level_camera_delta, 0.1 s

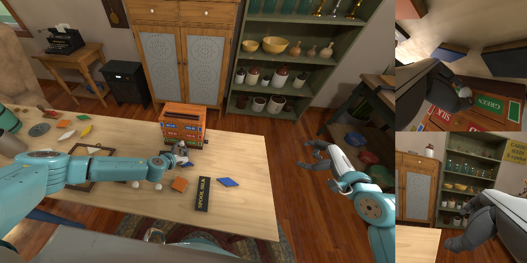R 368 449 278, -35 74 57, 48 -38 79, 41, tips 15 8 124, 15 85 125, 6 43 74. L -77 597 417, 2 16 99, -73 -67 12, 13, tips 19 -27 124, 15 -65 126, 7 -45 63. Base. Camera 651, 0 76 64, 100 0 0

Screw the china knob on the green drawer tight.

R500500500500500500501t500500500i500501500m500500500 L498500493500500500503t500503500i500500500m500500500 B500500500
